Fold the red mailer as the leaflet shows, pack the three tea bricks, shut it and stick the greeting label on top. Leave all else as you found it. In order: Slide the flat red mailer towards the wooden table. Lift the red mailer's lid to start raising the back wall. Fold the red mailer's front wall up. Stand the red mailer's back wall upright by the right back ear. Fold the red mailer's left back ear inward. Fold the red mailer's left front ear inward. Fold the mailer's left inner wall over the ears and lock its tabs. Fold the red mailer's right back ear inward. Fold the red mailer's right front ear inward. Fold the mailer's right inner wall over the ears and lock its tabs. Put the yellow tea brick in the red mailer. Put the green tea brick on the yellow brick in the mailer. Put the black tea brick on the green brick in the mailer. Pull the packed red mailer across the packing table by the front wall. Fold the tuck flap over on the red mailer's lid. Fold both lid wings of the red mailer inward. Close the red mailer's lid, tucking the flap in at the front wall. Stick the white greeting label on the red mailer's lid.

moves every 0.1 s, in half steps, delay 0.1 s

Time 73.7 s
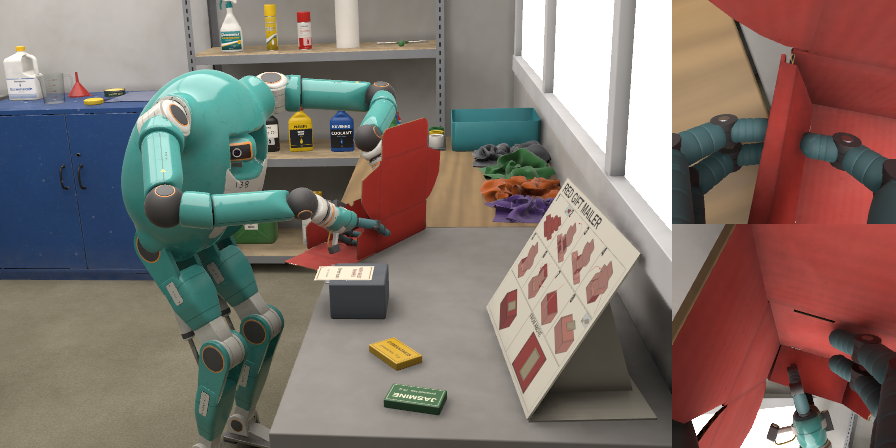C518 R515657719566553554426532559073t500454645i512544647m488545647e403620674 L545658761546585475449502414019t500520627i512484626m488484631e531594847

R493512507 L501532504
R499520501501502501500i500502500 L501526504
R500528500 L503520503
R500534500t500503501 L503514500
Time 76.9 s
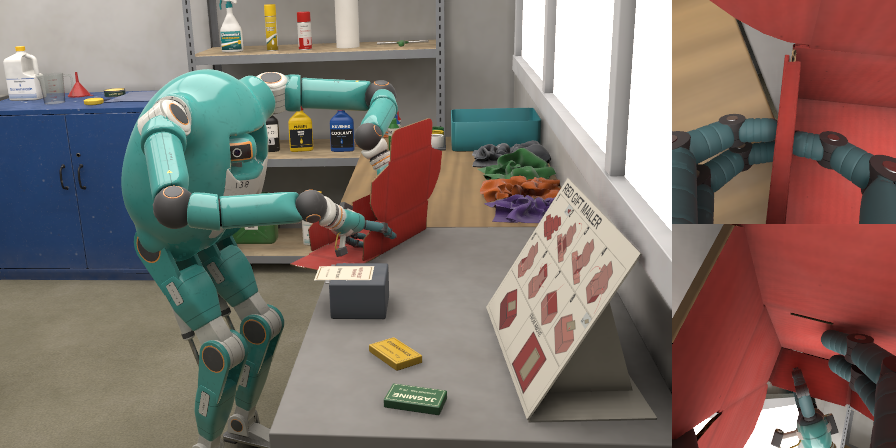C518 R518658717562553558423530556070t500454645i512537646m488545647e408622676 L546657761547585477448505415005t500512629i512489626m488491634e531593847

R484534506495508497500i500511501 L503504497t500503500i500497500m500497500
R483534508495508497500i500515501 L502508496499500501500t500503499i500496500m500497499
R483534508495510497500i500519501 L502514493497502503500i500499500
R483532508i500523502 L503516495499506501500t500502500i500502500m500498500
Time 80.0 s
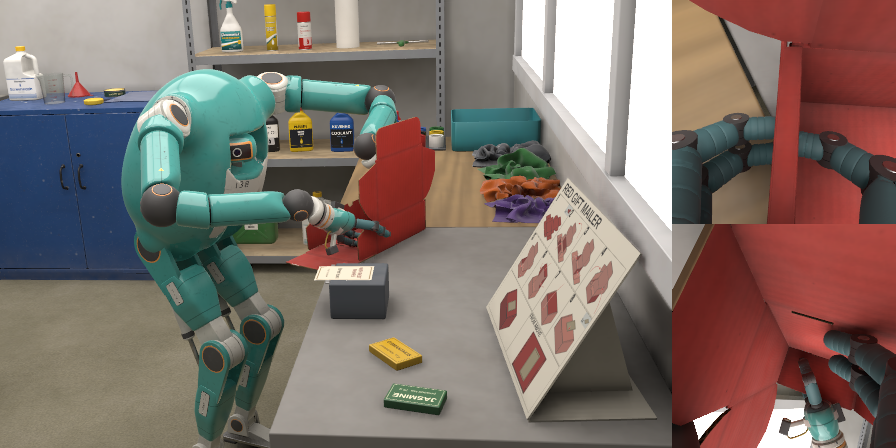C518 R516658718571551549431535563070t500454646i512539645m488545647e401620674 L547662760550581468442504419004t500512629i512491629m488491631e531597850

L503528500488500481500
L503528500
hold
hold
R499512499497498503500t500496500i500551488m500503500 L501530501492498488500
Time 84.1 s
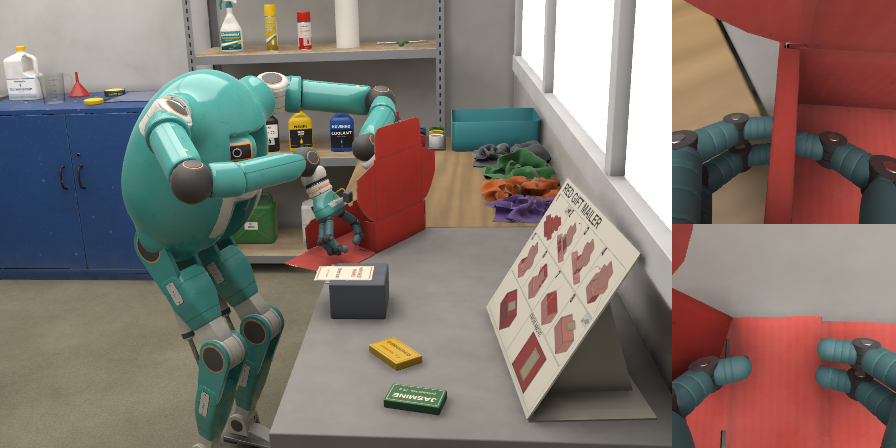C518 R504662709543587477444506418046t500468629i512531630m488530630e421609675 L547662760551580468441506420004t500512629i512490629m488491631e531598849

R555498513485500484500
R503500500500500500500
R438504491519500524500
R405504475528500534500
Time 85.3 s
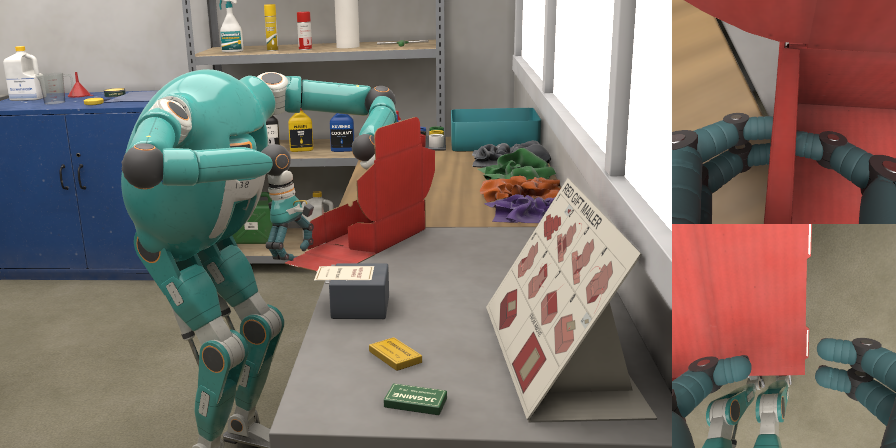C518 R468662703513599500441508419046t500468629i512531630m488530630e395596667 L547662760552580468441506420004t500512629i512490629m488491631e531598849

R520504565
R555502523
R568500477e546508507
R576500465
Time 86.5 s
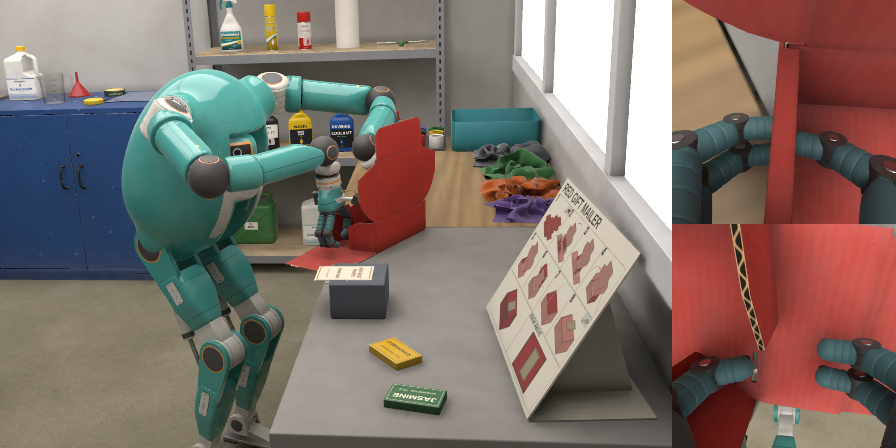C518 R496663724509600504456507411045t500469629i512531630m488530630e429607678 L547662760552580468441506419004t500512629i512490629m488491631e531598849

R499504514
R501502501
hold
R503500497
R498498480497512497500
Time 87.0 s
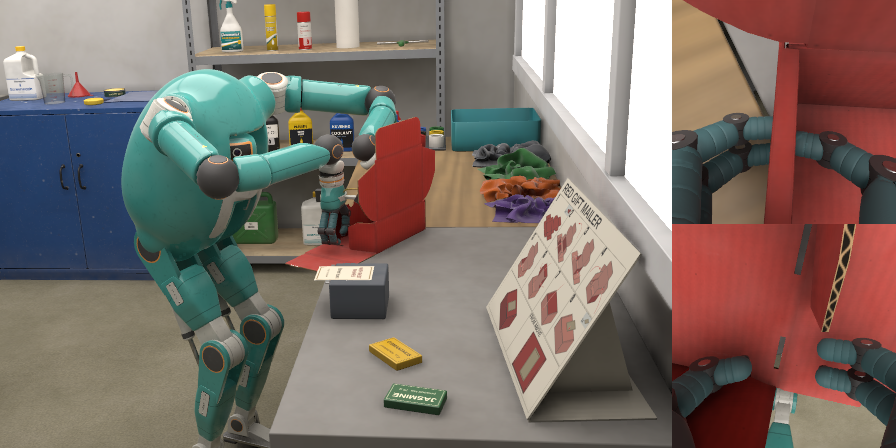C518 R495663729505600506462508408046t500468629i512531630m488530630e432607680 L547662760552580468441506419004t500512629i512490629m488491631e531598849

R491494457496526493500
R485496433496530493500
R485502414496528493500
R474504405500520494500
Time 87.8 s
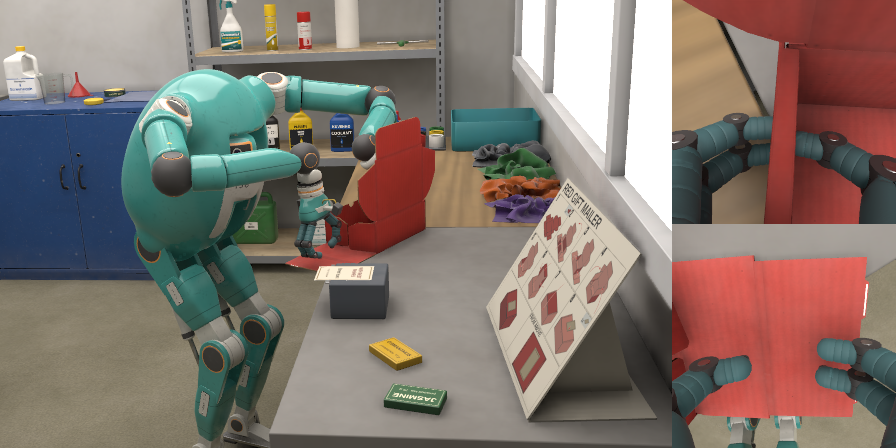C518 R486662701514599505438513423046t500468629i512531630m488530630e408601670 L547662760552580468441506419004t500512629i512490629m488491631e531598849

R477504448523522493500
R488506465514514495500
R498502486
hold
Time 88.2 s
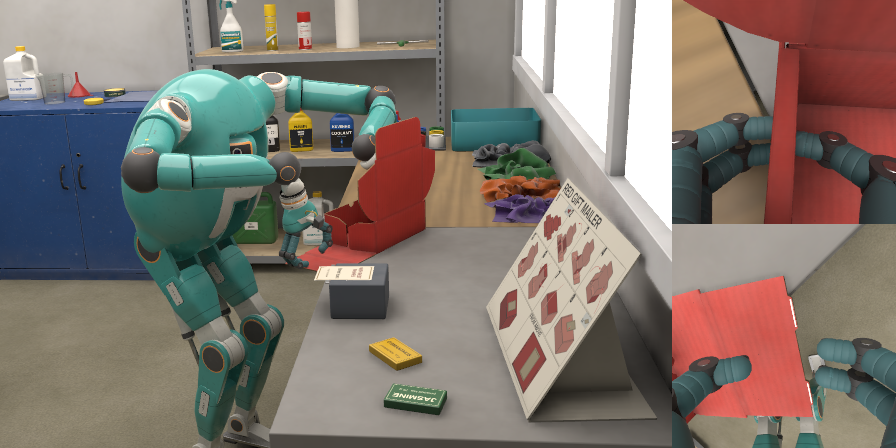C518 R481661690521596517428527436046t500468629i512531630m488530630e395598668 L547662760552580468441506419004t500512629i512490629m488491631e531598849

R501502499
R501504499501502501500
R500518500507508493500
R497536503515514481500
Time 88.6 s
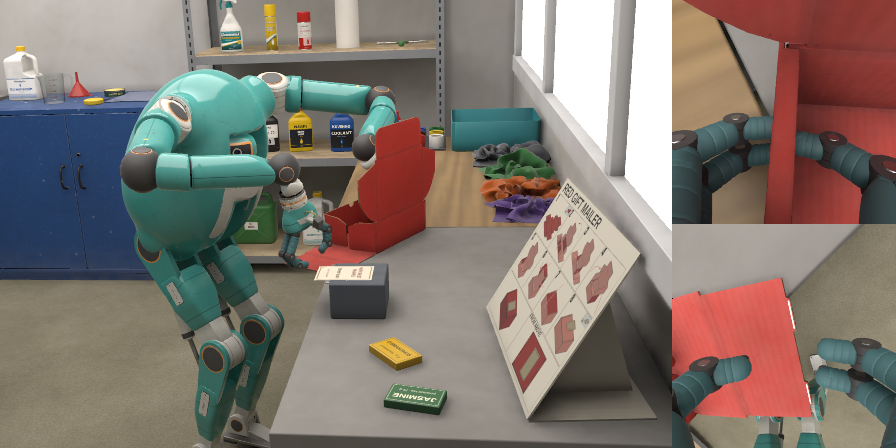C518 R481661690521596518428527436046t500468629i512531630m488530630e395598668 L547662760552580468441506419004t500512629i512490629m488491631e531598849

R502542511517514477500e459512502
R514536525514512480500e479514503
R525516534511510488500
R531494537504510496500
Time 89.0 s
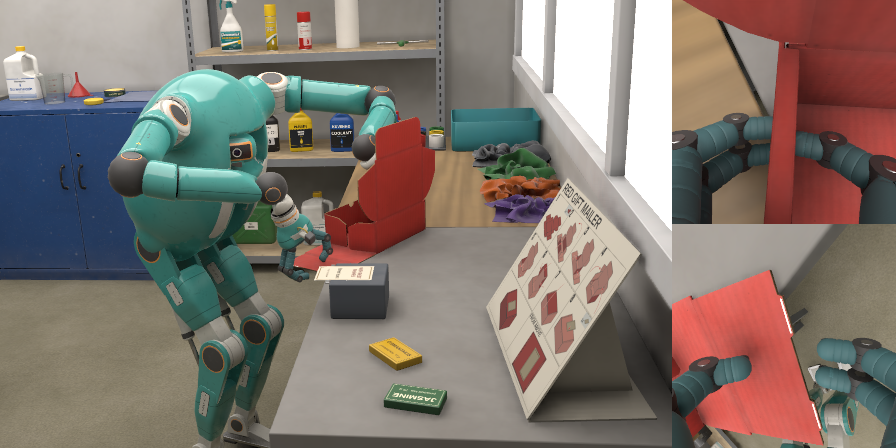C518 R482668693537590525427544448046t500468629i512531630m488530630e388601668 L547662760552580468441506419004t500512629i512490629m488491631e531597849

R525472525503516500500
R515458508503522500500
R507456502504530502500
R504460504507536505500
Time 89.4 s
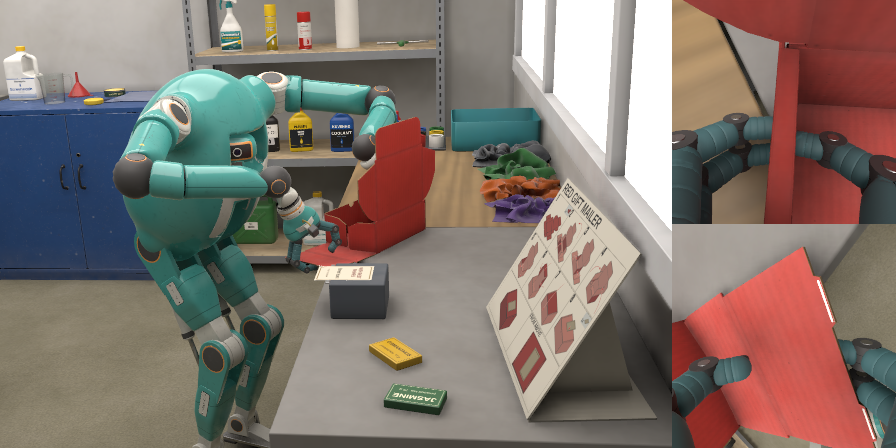C518 R487663698541588523422547458046t500468629i512531630m488531631e390601668 L547662760552580468441506419004t500512629i512490629m488491631e531597849

R506458513511530506500
R509450519517520504500t500499500i500502501m500501501
R509446519518510502500t500496507i500510513m500511514
R508444517517502498500t500486515i500517516m500520517
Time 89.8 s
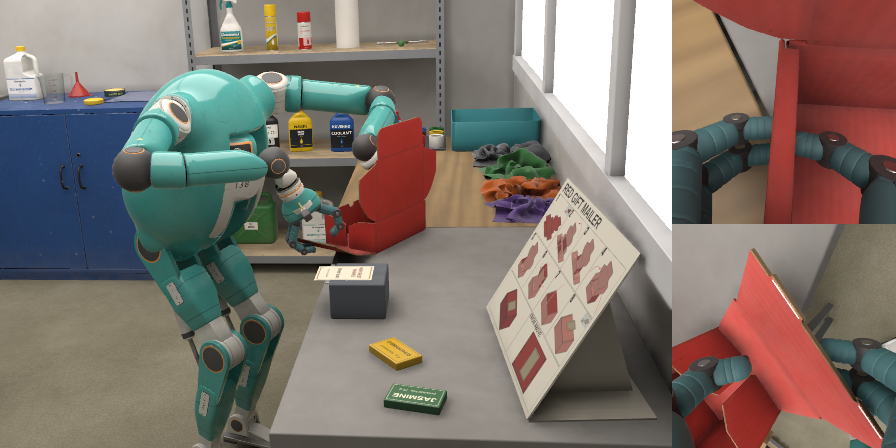C518 R488653701543588521414547479047t500468629i512531630m488532631e391597668 L547662760552580468441506419004t500512629i512490629m488491631e531597849

R509444519516502497500t500477515i500523513m500528514
R510444520514504495500t500473509i500521505m500527505
R514446522515508492500i500515501m500520500
R519448524515514489500
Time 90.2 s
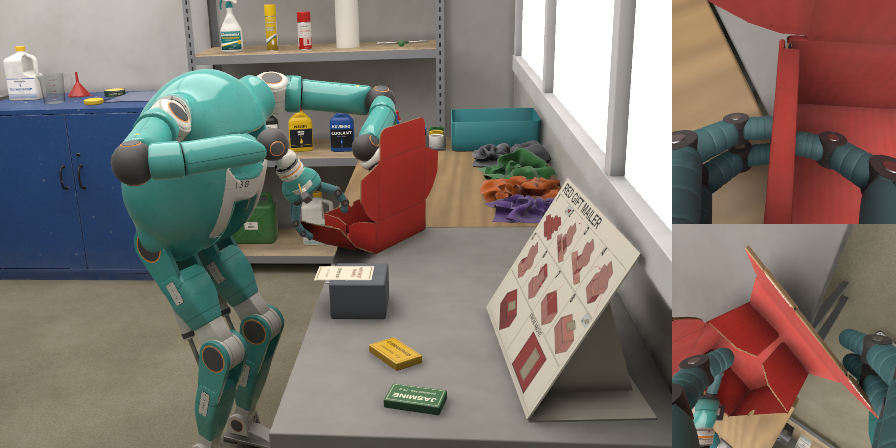C518 R489640705545584530415551487095t500446646i512555646m488562648e391594667 L547662760552580468441506419004t500512629i512490629m488491631e531597849

R520450528516522488500
R520454531515526489500m500500499
R515470519509520492500m500498499
R508488506m500496500
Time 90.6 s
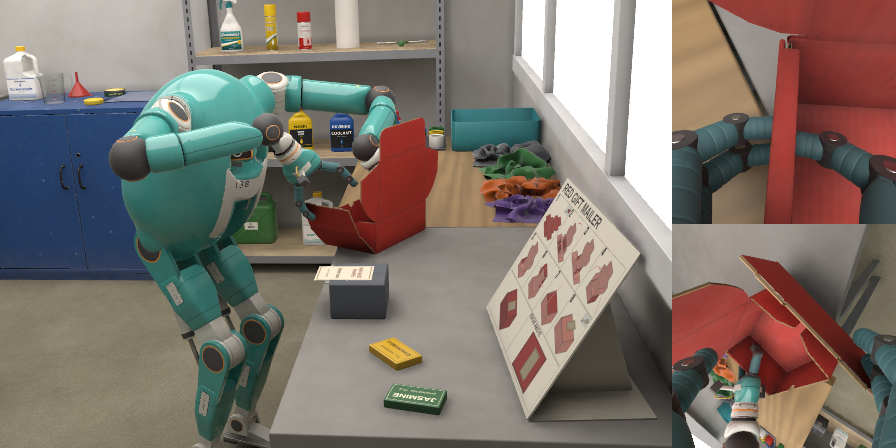C518 R493629711557577531419558506114t500436645i512563646m488572647e390592667 L547662760552580468441506419004t500512629i512490629m488491631e531597849

Rm500494500
Rm500493500
Rm500492500
Rm500493500
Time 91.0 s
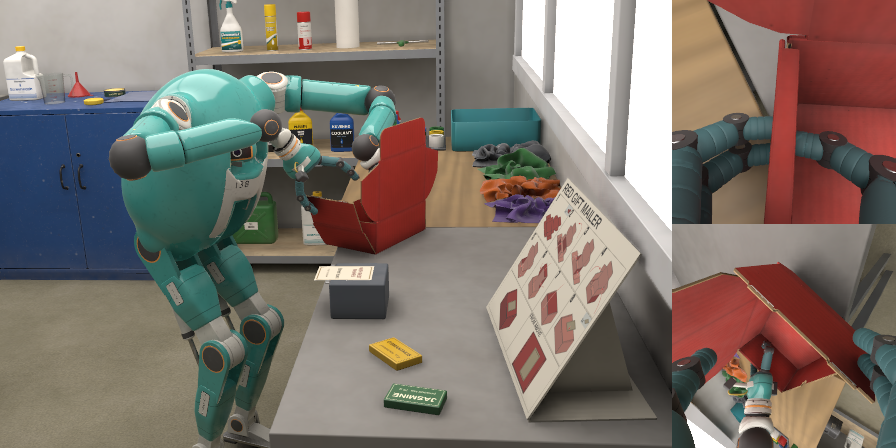C518 R494627712559575530420559510112t500436645i512563646m488568646e390591667 L547662760552580468441506419004t500512629i512490629m488491631e531597849

Rm500494501
Rm500495501
R504504499
Rm500496501
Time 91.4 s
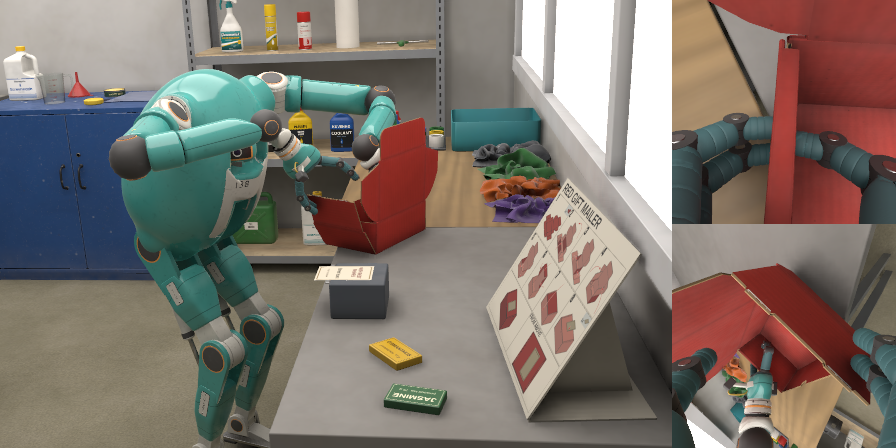C518 R494627712559575530420559510110t500436645i512563646m488563646e390591667 L547662760552580468441506419004t500512629i512490629m488491631e531597849

R503502497
Rm500497501
R505500503500508503500
R511498512500524508500m500498501
R516496518499538511500e545496500
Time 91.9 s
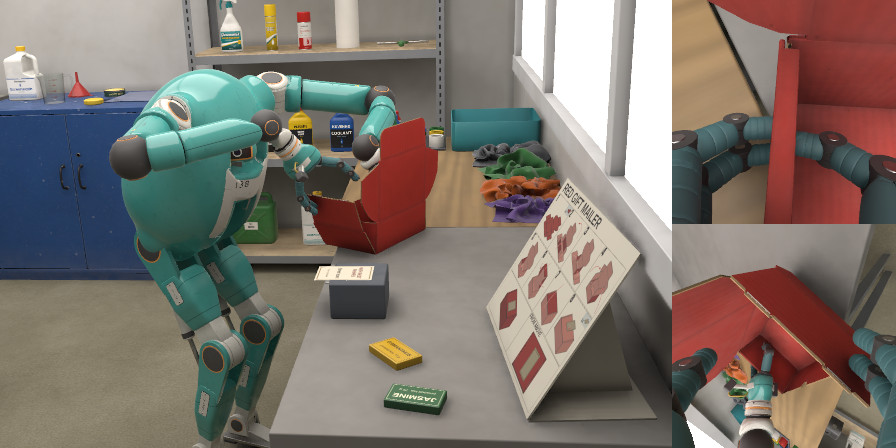C518 R494627712559576528420558511109t500436645i512563646m488562646e391591667 L547662760552580468441506419004t500512629i512490629m488491631e531597849

R520492522501546510500m500499501
R519490521501546510500m500500501
R515494519500546508500m500501500
R508506515497546508500
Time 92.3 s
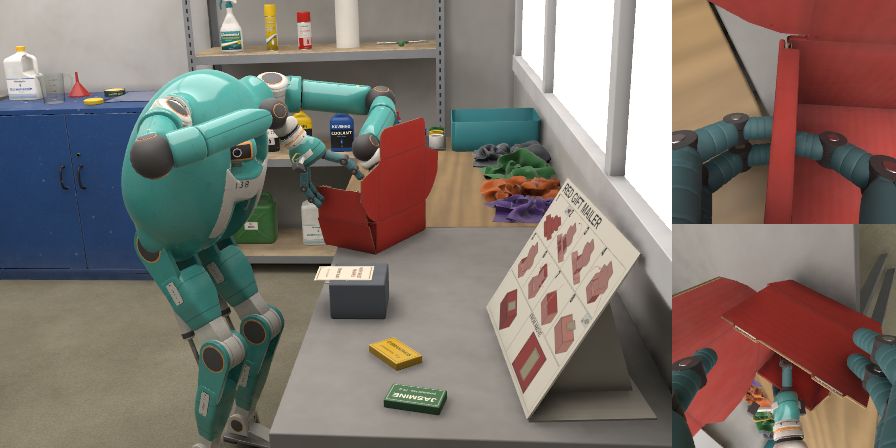C518 R497626716558581510422552536108t500436645i512563646m488561647e403592668 L547662760552580468441506419004t500512629i512490629m488491631e531598849

R498528507495546510500
R496548501495534510500m500501499
R503562503499504511500m500502499
R507570507504482510500e492526500
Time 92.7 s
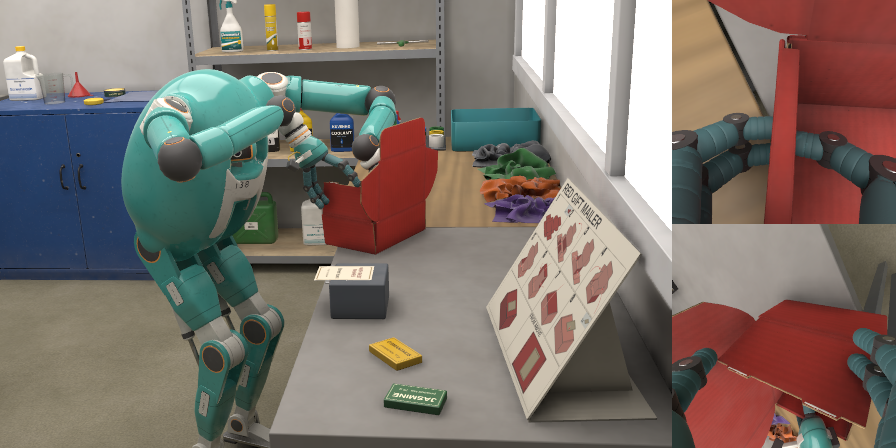C518 R497631718552584489433549556109t500436645i512563646m488561647e415595671 L547662760552580468441506419004t500512629i512490629m488491631e531598849

R502572511501478504500m500502500e485526498
R489562518499484499500m500502500
R472536528503492497500
R468512534507504496500
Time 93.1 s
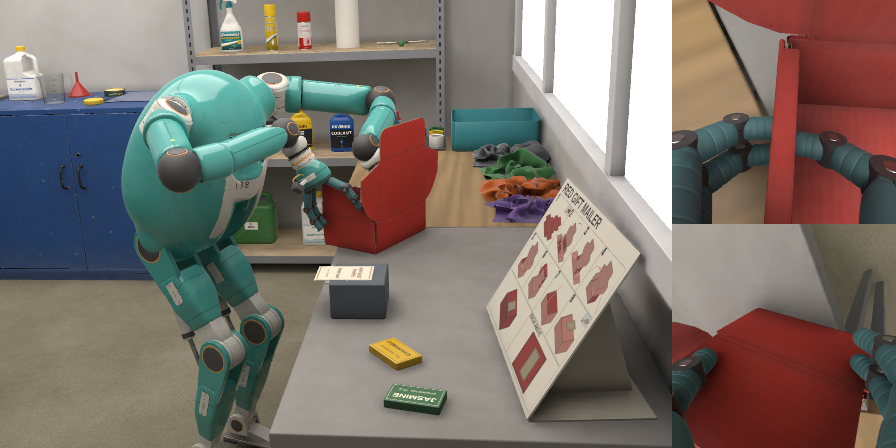C518 R496645721550586496425546547110t500436645i512563646m488563647e413601671 L547662760552580468441506419004t500512629i512490629m488491631e531598849

R486504529506522497500m500499500
R503504524504534499500
R512502522503538497500
R515502516503536500500
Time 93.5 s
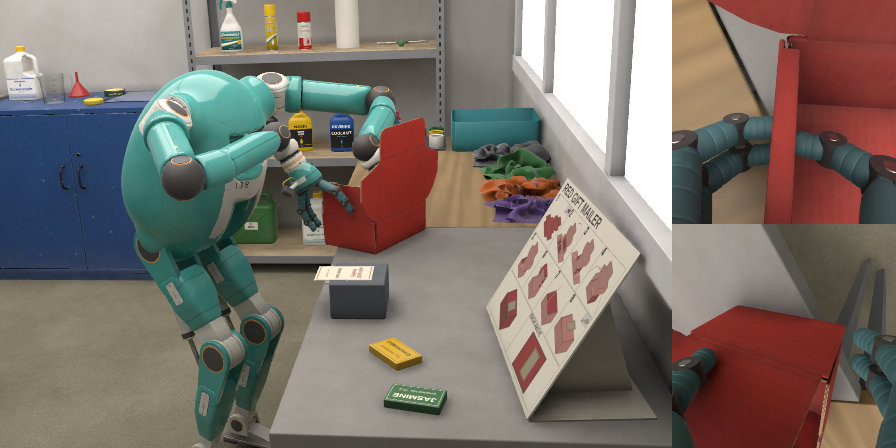C518 R492647727551585492433546559110t500435645i512563646m488563647e416606673 L547662760552580468441506419004t500512629i512490629m488491631e531598849

R519498507507528502500
R521496497507518502500t500501501
R514498495504508502500
R507502499501502501500
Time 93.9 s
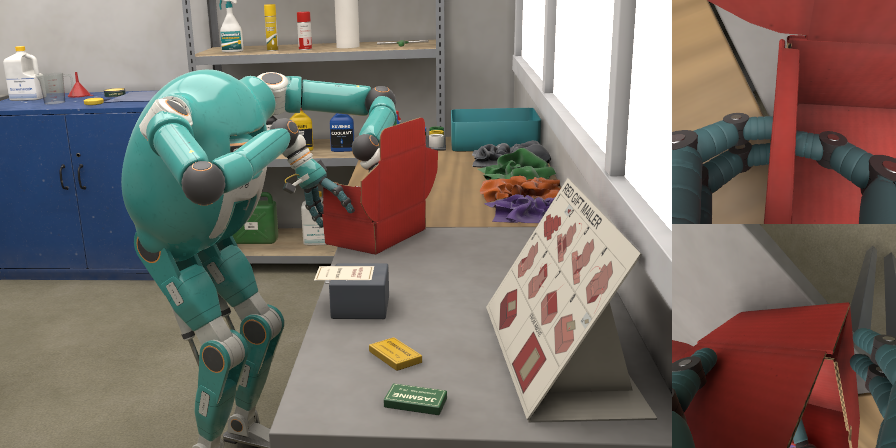C518 R495646729549586485448543574110t500436645i512563646m488563647e425609677 L547662760552580468441506419004t500512629i512490629m488491631e531598849

R504502499
hold
R504502499497498505500
R511502501493492517500
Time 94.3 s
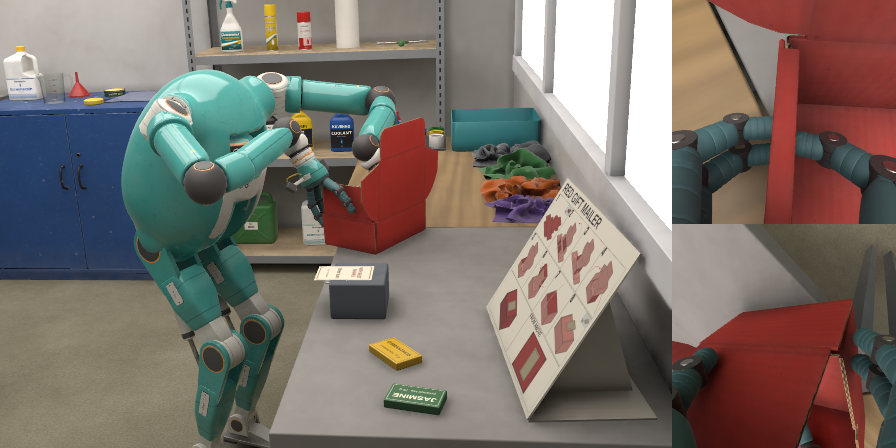C518 R495646729548586484448542574110t500436646i512563646m488563646e426609677 L547662760552580468441506419004t500512629i512490629m488491631e531598849

R517502504489486526500t500500499
R519502507486484529500
R521504508487486528500e552470526
R518504508492484524500e540460518
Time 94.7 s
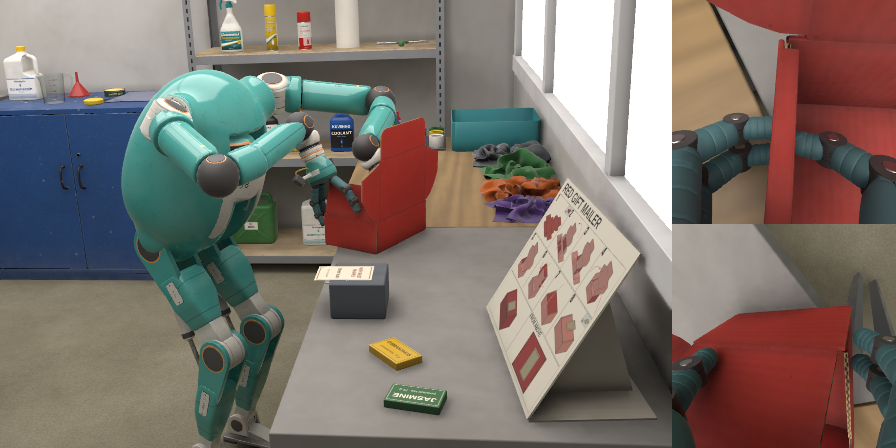C518 R497646730535592481436539566109t500436645i512563646m488563646e434606681 L547662760552580469441506419004t500512629i512490629m488491631e531598849

R515506508498482518500e525466510
R514508506504484513500e511482503
R514512504506484513500
R513514502511486515500t500501501
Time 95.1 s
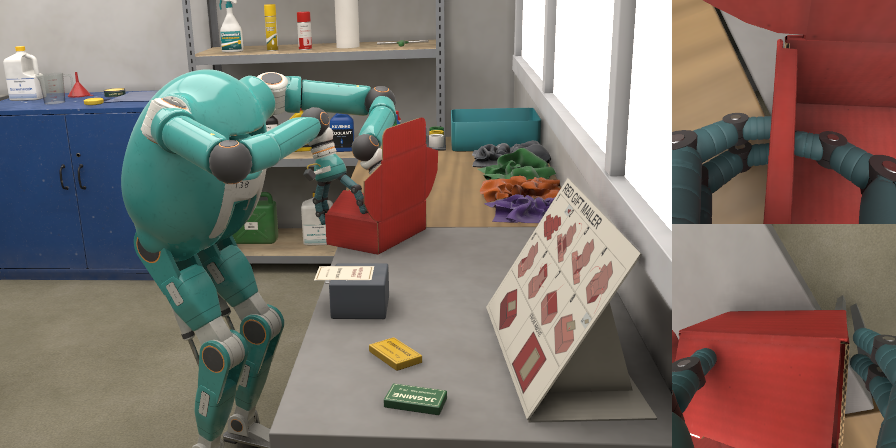C518 R500646731525595480425532558110t500435645i512563646m488563646e440600683 L547662760552580469442507419004t500512629i512490629m488491631e531598849

R511516501513490518500
R510518499514492522500
R510520499513492523500t500501501
R509520498513494526500t500502501
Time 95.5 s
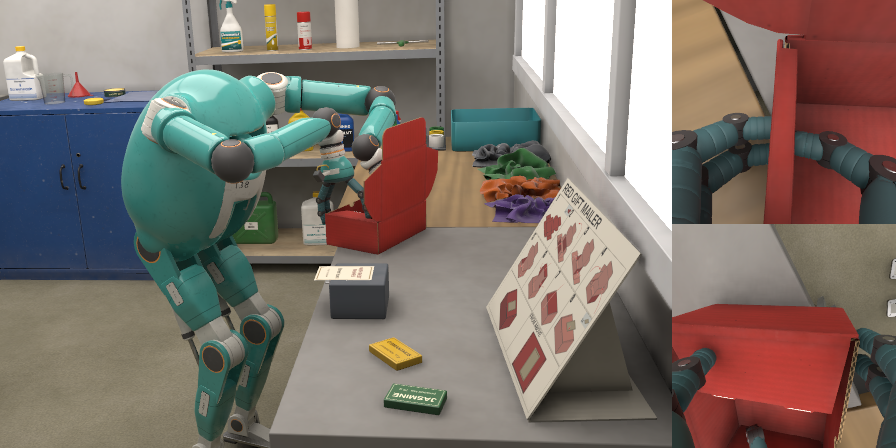C518 R501648731514598489418518554111t500435645i512563646m488563646e441600684 L547662760552580469442507419004t500512629i512490629m488491631e531598849

R507522496508496530500
R506522497501496531500t500505501
R504518499499496525500e531490526
R501512499499498514500t500505501e516488512
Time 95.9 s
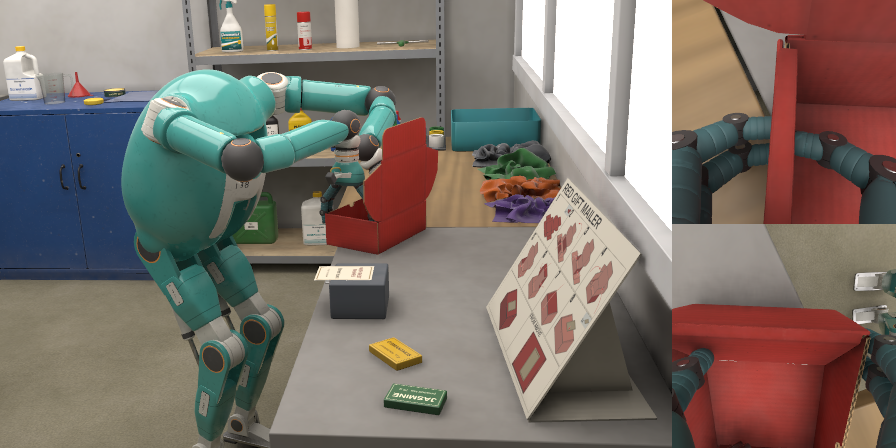C518 R503651732496600494414500551112t500434645i512563646m488563646e447600688 L547662760552580469442507419004t500512629i512490629m488491631e531598849

hold
Rt500504501
Rt500504501
R493506498501496501500t500508500i500492500m500493500
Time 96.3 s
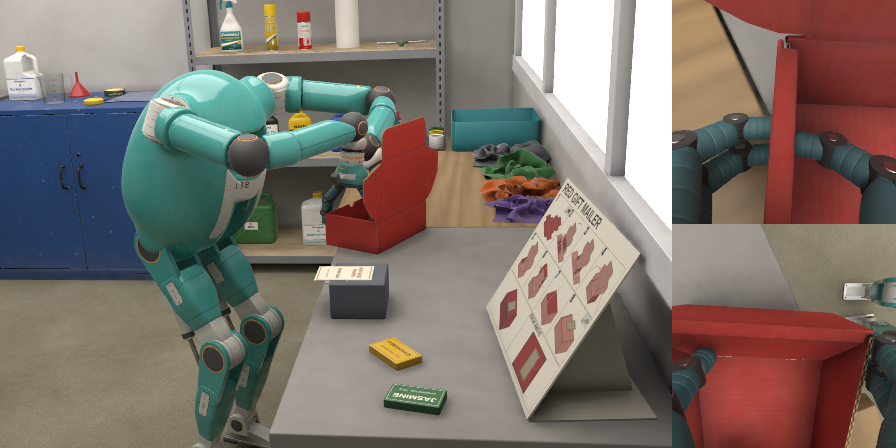C518 R503652732491599493413495550111t500435645i512563646m488563646e449598690 L547662760552580469442507419004t500512629i512490629m488491631e531598849

R477508504499484499500t500512500i500487500m500488500
R467510505495472494500i500487500m500488500
R475510493493462493500t500509500i500502500m500488500
R487508482493456493500t500507500m500488496
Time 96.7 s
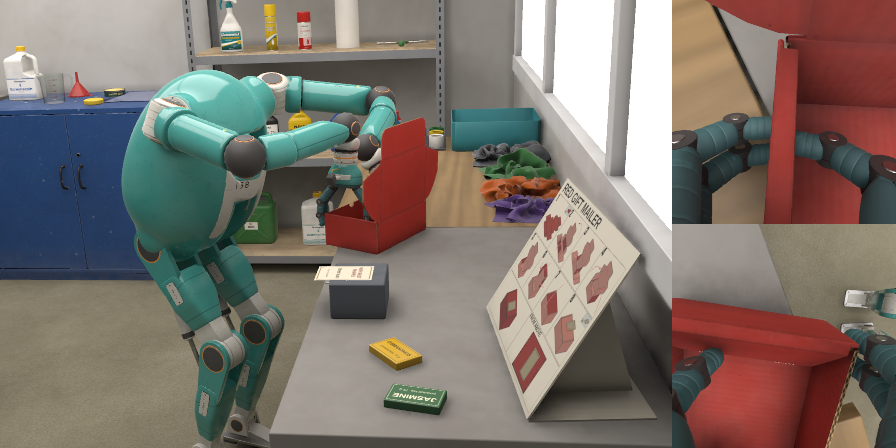C518 R499653733494599490408499539093t500443645i512553646m488553646e446599688 L547662760552580469442506419004t500512629i512490629m488491631e531598849

R494508481492454491500t500507500m500488492
R501508480489454491500t500509500i500503500m500488489
R511506474488456492500t500510498m500498502
R520504469486456494500t500511496
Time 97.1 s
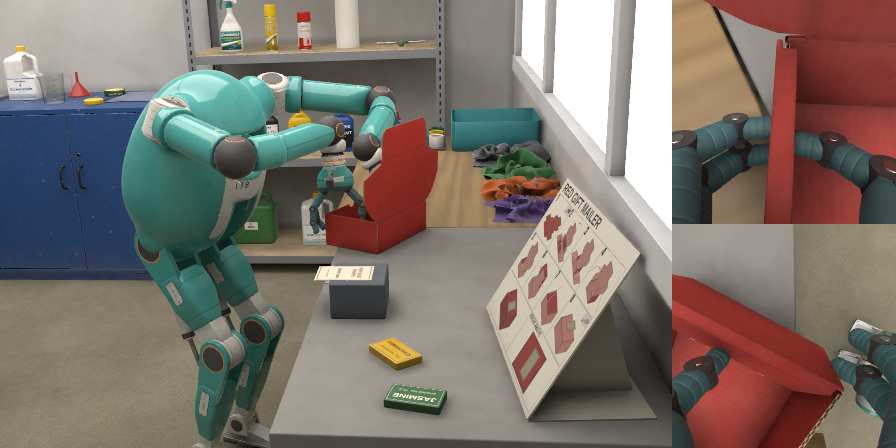C518 R497654730506599484400507506087t500447645i512559646m488544640e442598684 L547662760552580469442507419004t500512629i512490629m488491631e531598849

R524502470483456493500t500503501i500494501m500494500
R526502472482454495500t500499502
R527502473482456495500t500502503i500489501m500488489
R525504477480456496500t500505501i500492500m500493491
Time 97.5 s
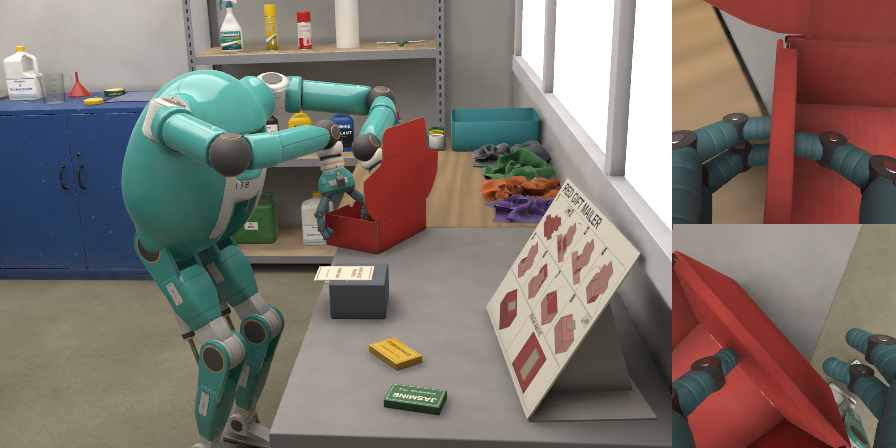C518 R501654724518596477405511470075t500454644i512556647m488537641e440595682 L547662760552580469442507419004t500512629i512490629m488491631e531598849

R521506484479456497500
R518508490479458497500
R516508491479462497500t500504500i500497500m500499497
R516506494479464497500t500505499i500496500m500497498
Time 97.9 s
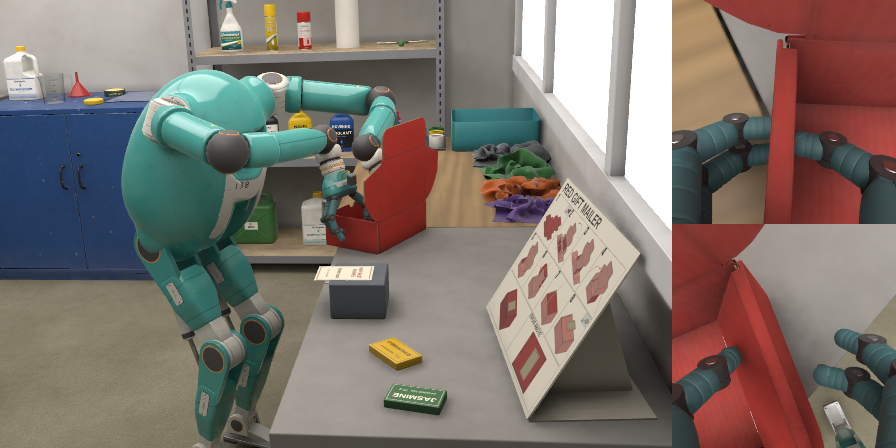C518 R506654720530591471421507440064t500457645i512548647m488529632e439594681 L547662760552580469442507419004t500512629i512490629m488491631e531598849

R516506497479466500500
R514506498482474500500t500503499i500497500
Rt500502498i500498500m500498500
Rt500502498i500498500
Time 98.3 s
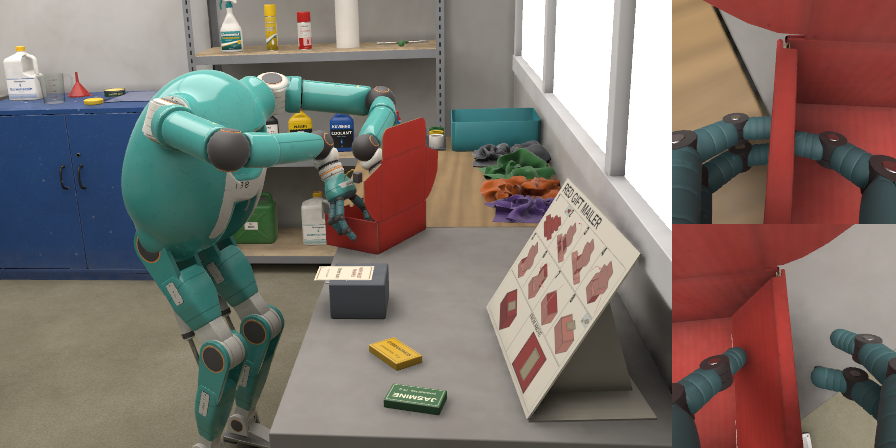C518 R509655719539586466438497422057t500461644i512545647m488527630e439593682 L547662760552580469442507419004t500512629i512490629m488491631e531598849

R501504499500500500500t500503496i500497500m500497500
Rt500503496
Rt500504496i500497500m500497500
R501502499
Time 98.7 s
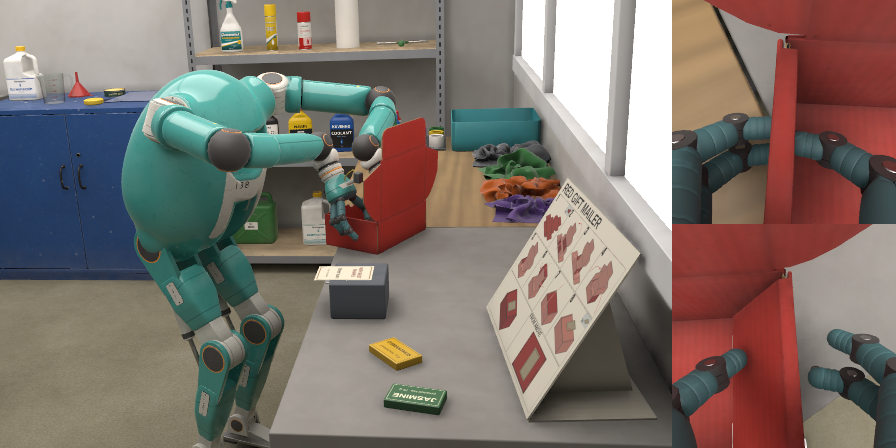C518 R509655720540585466439496421054t500462641i512542647m488524630e439593682 L547662760552580469442507419004t500512629i512490629m488491631e531598849

Rt500503498
Rt500503498i500498500m500499500
Rt500503498i500498499
R503504497t500503498m500499500
R504510496t500503498i500499498m500499500
R505518493m500499500
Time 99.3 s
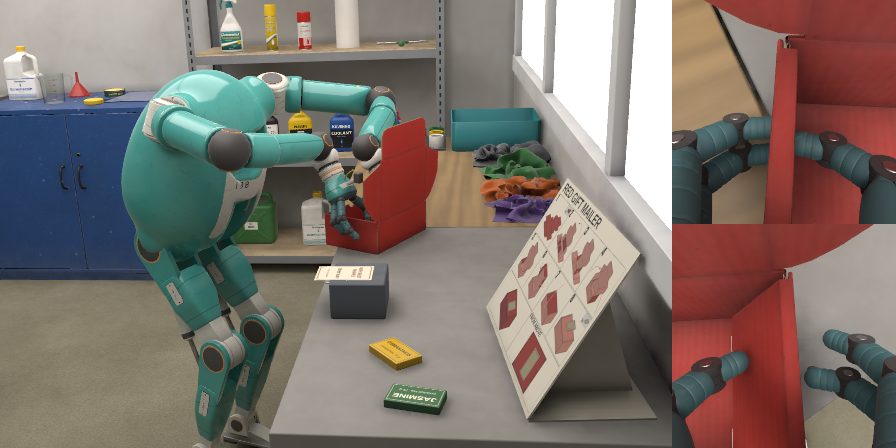C518 R509655720539585466439497421049t500464637i512539646m488522630e439593682 L547662760552580469442507419004t500512629i512490629m488491631e531598849

R506520492t500502498i500500498
R506520492i500499499m500499500
R506520492t500502499i500499499m500498500
R508520491t500502499i500499499
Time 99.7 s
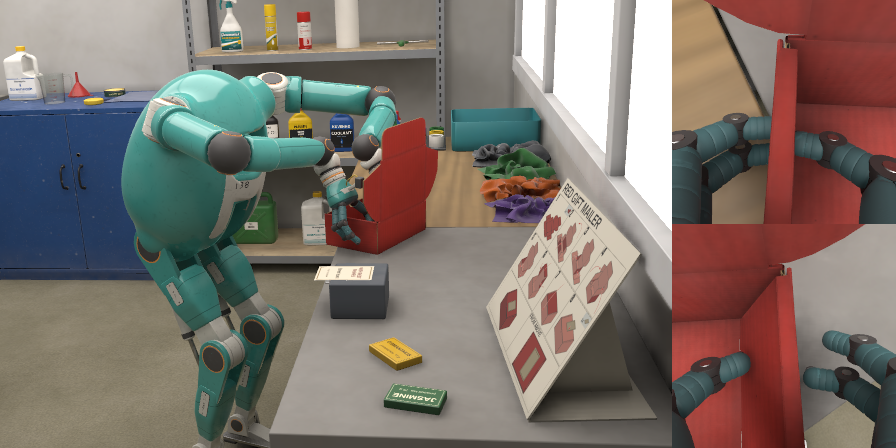C518 R510659718539585466439497421046t500466635i512538644m488521630e439595682 L547662760552580469442507419004t500512629i512490629m488491631e531598849

R507518493t500502499i500499498
R506516495t500502498i500499498m500499500
Rt500503498i500499498m500498500
Rt500503498i500498498
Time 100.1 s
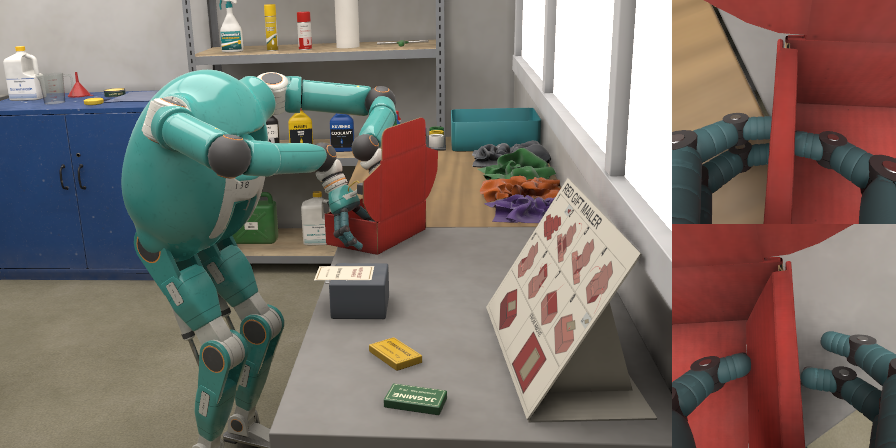C518 R511662717539585466439497421043t500467633i512536643m488520630e439597682 L547662760552580469442507419004t500512629i512490629m488491631e531598849

R503502497t500504498i500497498m500497499
Rt500504498i500497498m500497499
Rt500505497i500497498m500497499
Rt500505497i500497498m500497499
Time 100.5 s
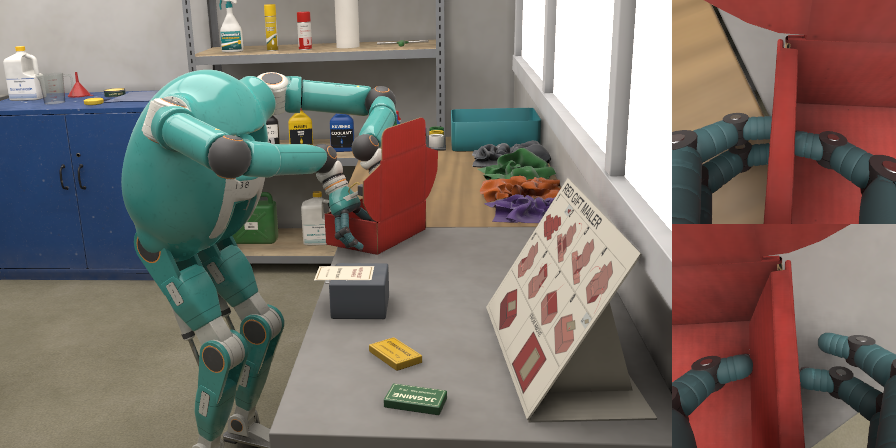C518 R511663717539585466439496421039t500469632i512533640m488517629e439597682 L547662760552580469442507419004t500512629i512490629m488491631e531598849

Rt500507496i500496496m500495499
Rt500508496i500495494m500495499
Ri500496494m500495499
Rt500508497i500497495m500494499
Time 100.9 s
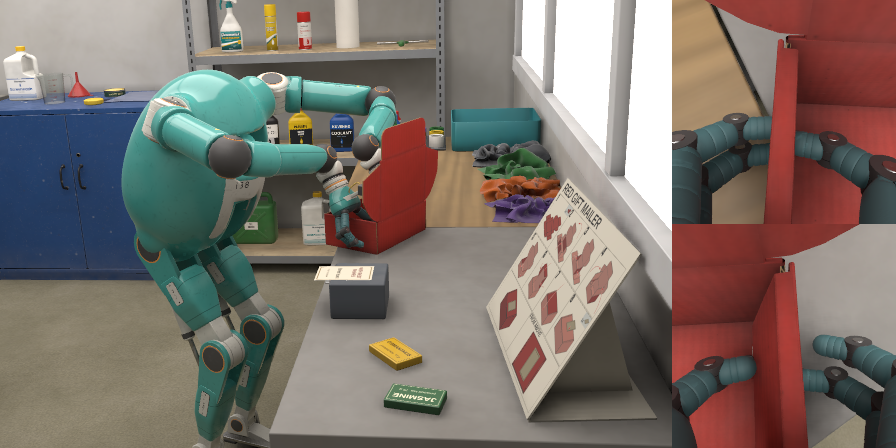C518 R511662717539585466439497421032t500472629i512528636m488514629e439597682 L547662760552580469442506419004t500512629i512490629m488491631e531598849

Rt500511497i500495494m500491498
Rt500513496i500495495m500490497
Rt500513495m500489496
Rt500514494i500497499m500488495
